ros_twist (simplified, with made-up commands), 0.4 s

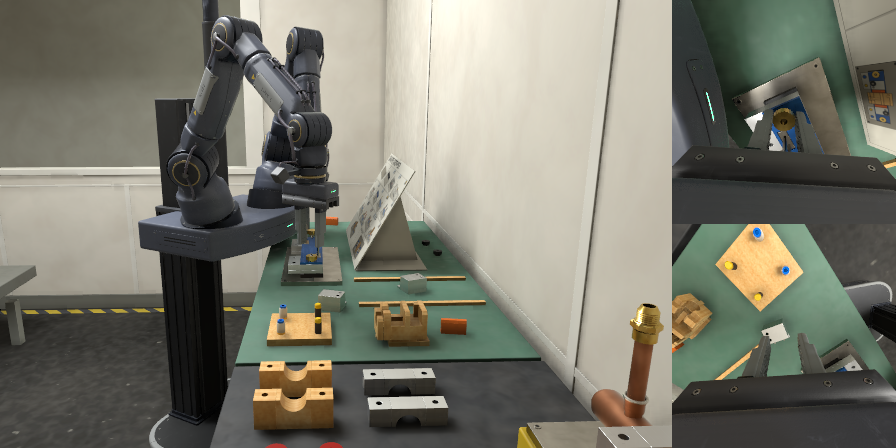R 475 -313 161, 0 0 -100, -100 9 0, 34. L 263 48 76, 0 1 -100, 100 0 0, 27. Base. Camera 1017 -1212 449, -46 86 -24, 88 47 0

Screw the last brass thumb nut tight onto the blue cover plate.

right_twist: {linear: {x: 0.000, y: 0.000, z: 0.000}, angular: {x: 0.00, y: 0.00, z: 0.00}}
right_gripper: {position: 0.034}
left_twist: {linear: {x: 0.001, y: 0.000, z: -0.021}, angular: {x: 0.00, y: 0.00, z: 0.00}}
left_gripper: {position: 0.000}
cmd_vel: {linear: {x: 0.000, y: 0.000}, angular: {z: 0.000}}
